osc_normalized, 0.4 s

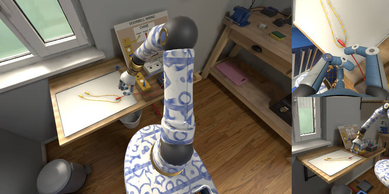R 482 105 903, -7 54 -84, 10 -83 -54, 26, tips 0 25 106, 17 10 133, -17 10 133. Base. Camera 6 126 1538, 51 -19 -84, -35 -94 0

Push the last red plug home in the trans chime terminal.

[-0.010, 0.093, -0.093, -0.005, -0.013, -0.060, 0.61, 0.000, 0.000, 0.000, 0.000, 0.000, 0.000, 0.000, 0.000, 0.000, 0.000, 0.000, 0.000]
